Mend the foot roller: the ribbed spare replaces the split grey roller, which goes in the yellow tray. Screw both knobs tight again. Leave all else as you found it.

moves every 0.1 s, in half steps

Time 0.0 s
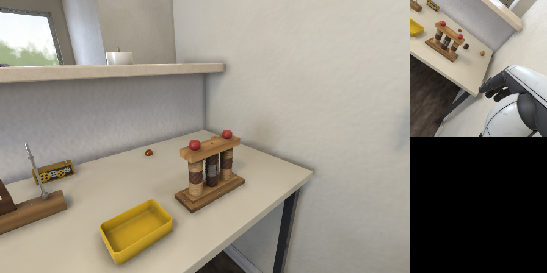C521 R620520320500600499439501579136t521485675i530648677m506649678r482650673l460647646e583474216

hold
hold
Ri501500500m501500500r500485502l500497502
Ri503500500m502500500r501441491l502469509
Ri503500500m503500500r502416458l509424494
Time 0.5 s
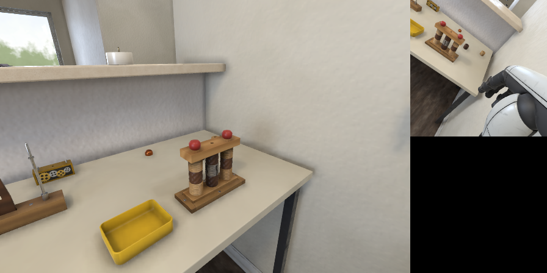C521 R620520320500600499439500579136t521485675i531648677m507649678r482626674l461638650e583474216

Rr503430424l510414454
Rr502469435l506446436
Rr501494470l501486452
Ri501500500r501500497l500501478
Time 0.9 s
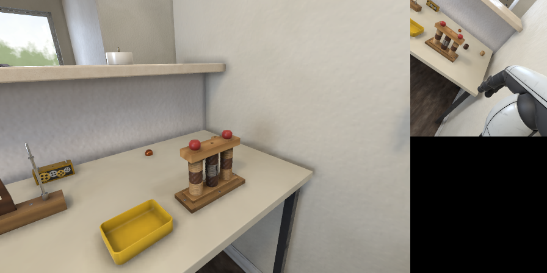C521 R620520320500600499439500580136t521484675i533648677m509649678r485557598l469555591e583474216

Ri501498501r501500496l501501493
R498500500t500506501i500491501m500494500l501500495
Rt500511502i500486501m500488500
Rt500512501i500488500m500488500
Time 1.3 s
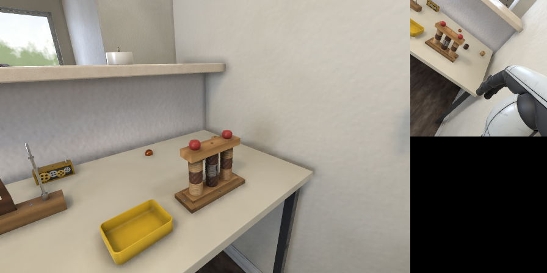C521 R620520320500600499439500579124t522493677i533636678m509640678r486557594l470555585e583474216

Rt500513500i500490499m500488500
Rt500510500i500489500m500488500
Rt500511500i500488500m500488500
Rt500512500i500487500m500488500
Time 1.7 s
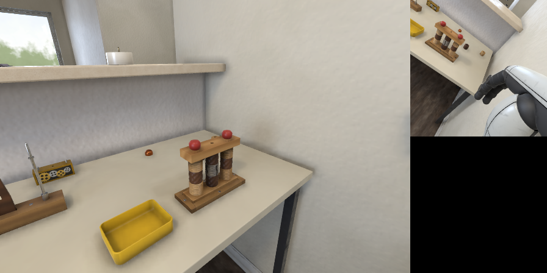C521 R620520320500600499439500579095t522507677i533622678m509625678r486557594l470555585e583474216

Rt500510500i500488500m500488500
Rt500510500i500488500m500488500
Rt500510500i500488500m500488500
Rt500510500i500488500m500488500
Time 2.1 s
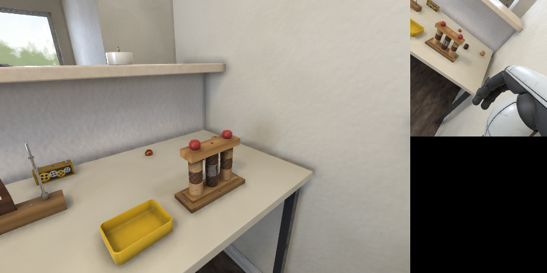C521 R620520320500600499439500579067t522520677i533606678m509610678r486557594l470555585e583474216

Rt500510500i500495500m500488500
Rt500510500i500496500m500495500
Rt500501500i500498500
Rt501517497i499489498m500491497r500501497l500501498
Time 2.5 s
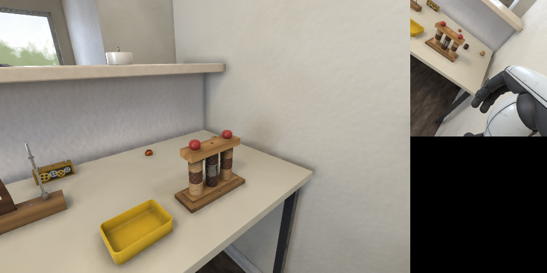C521 R620520320500600499439500579051t522529677i533601678m509602678r486557594l470555585e583474216

R498500502t500502500i500499500m500498500r499500500l500501500
R494494517t501512498i500495499m500495499r500500499l501500499
R485486536t499496501i501505501m500504501r500500501l501500501
R471482554
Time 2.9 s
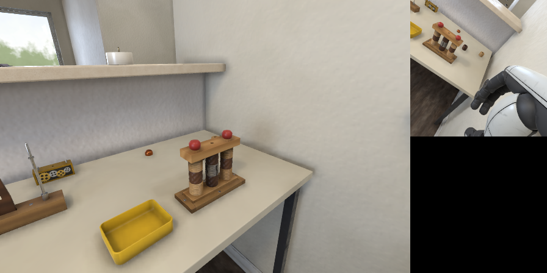C521 R618518325500600499439501580040t522537676i534597678m509598677r486557593l470556584e586473218

R454484566l500500501
R438492564
R425504556t500499500
R415516543
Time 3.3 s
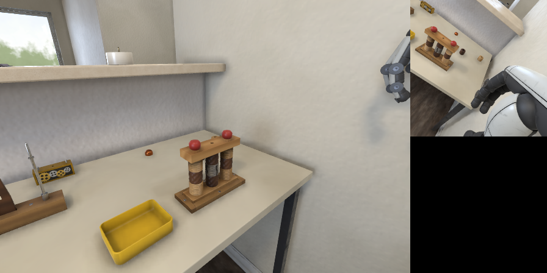C521 R603518338501600498439502579045t521533676i534600678m509600677r486557594l470556585e594471221

R410524534
R411526528
R411528526
R411528526504500503500
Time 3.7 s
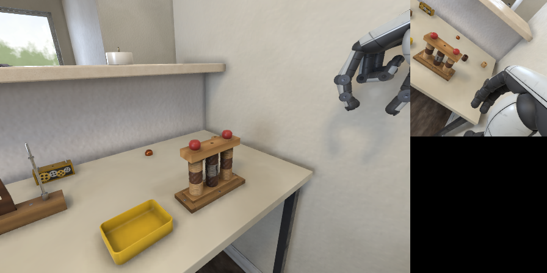C521 R584524345501600498439502579046t521533676i534600678m509600677r486557594l470556585e599471220

R411528528
R415528527
R420526524
R432522519
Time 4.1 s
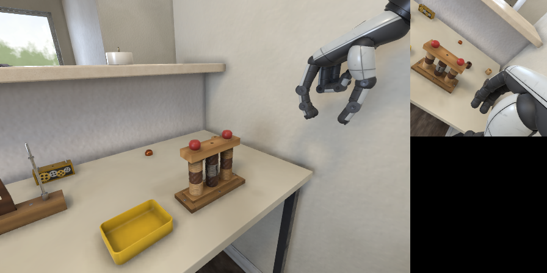C521 R567529350501600499439502579046t521533676i534600678m509600677r486557594l470556585e603470225

R449514515
R471508508
R490502503
hold
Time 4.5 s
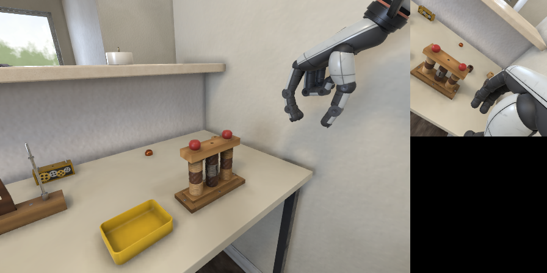C521 R560532352500600499439501579046t521533676i534600678m509600677r486557594l470556585e603470228

hold
hold
hold
B502500500
B511502501
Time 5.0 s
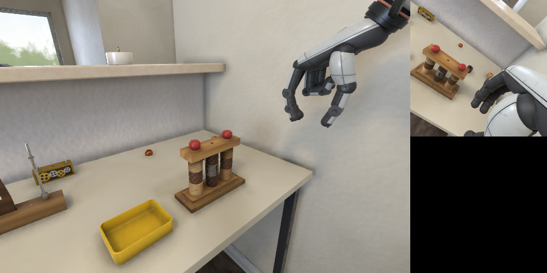C521 R560531352500600500439500579046t521533676i534600678m509600677r486557594l470556585e603470228

B525506503
B539509505
R494502503 B550511506
B554512506
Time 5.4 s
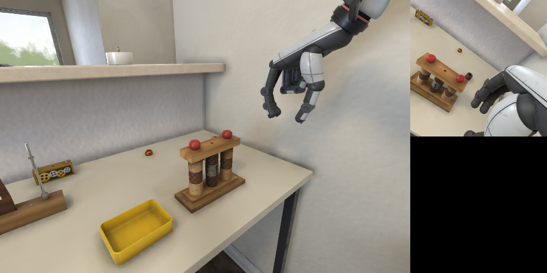C521 R546531361499600500438500579046t521533676i534600678m509600677r486557594l470556585e591470238

B552511506
B546510506
B536508505
B521505503
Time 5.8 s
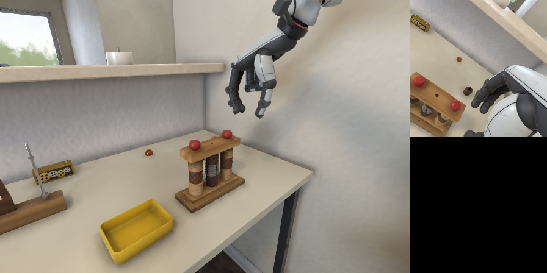C521 R529532373500600500437500578046t521533676i534600678m509600677r486557594l470556585e575470251

hold
hold
hold
hold
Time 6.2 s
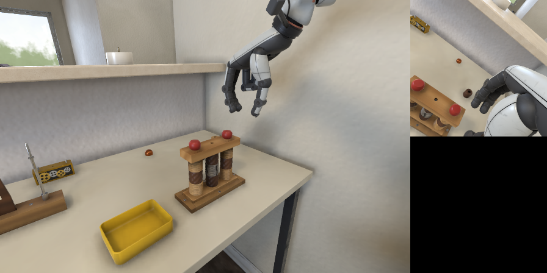C521 R527531374500600500437500577046t521533676i534600678m509600677r486557594l470556585e574470252

hold
hold
hold
R487502492500518500500
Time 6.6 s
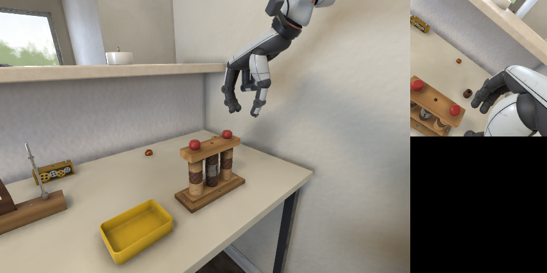C521 R526532375500600500437500577046t521533676i534600678m509600677r486557594l470556585e573470252

R472504485500538500500
R465504480500544500500
R469504482500546500500
R472504485500546500500
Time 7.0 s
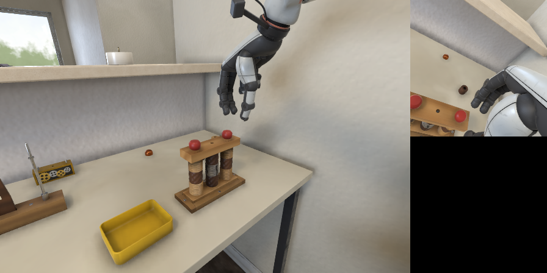C521 R520533371500600499464501593046t521533676i534600678m509600677r486557594l470556585e578471248

R472504487500546500500
R472504485500550500500
R472504483500556500500
R470506484500560500500
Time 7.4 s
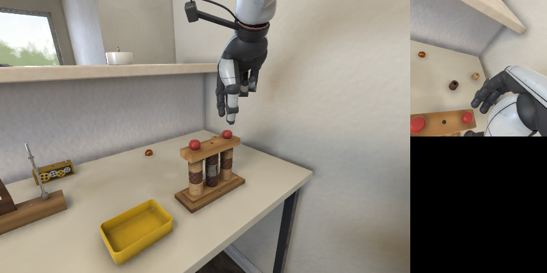C521 R514534368499600500502500600046t521533676i534600678m509600677r486557594l470556585e580470251

R466508484498568498500
R463508483498574498500
R461508483498574498500
R463508481496574499500
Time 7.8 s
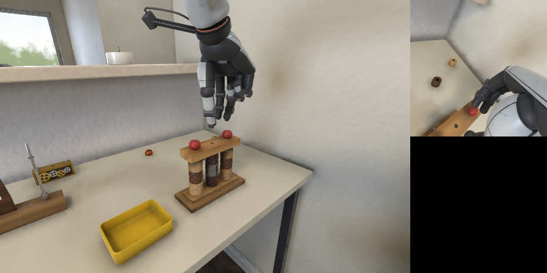C521 R507534365499600502547499588046t521533676i534600678m509600677r486557594l470556585e571469264

R463510481496574501500
R461512479496576501500
R461514479494574499500
R463522481494574501500
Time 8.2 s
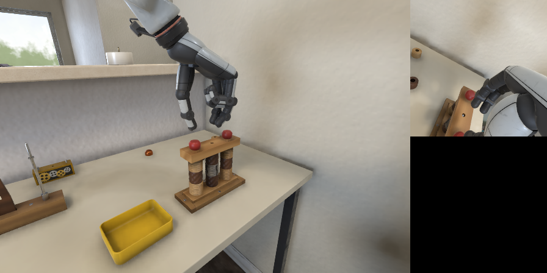C521 R498536360500600502590499543046t521533676i534600678m509600677r486557594l470556585e553472278

R467536482494574501500
R476546487494564501500
R487548494496542501500
R498538496496522501500
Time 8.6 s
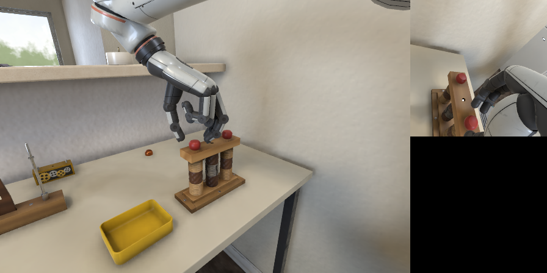C521 R492545358501600502600499498046t521533676i534600678m509600677r486557594l470556585e540478288

R502518498
hold
hold
hold
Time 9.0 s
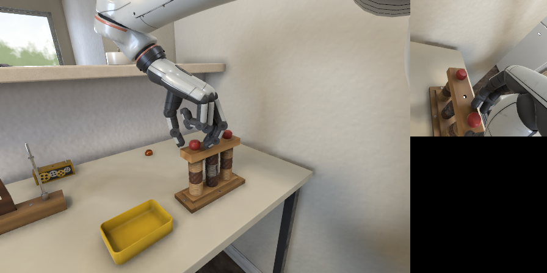C521 R492547358501600500600499495046t521533676i534600678m509600677r486557594l470556585e539479289

hold
R504498498
hold
R504498498
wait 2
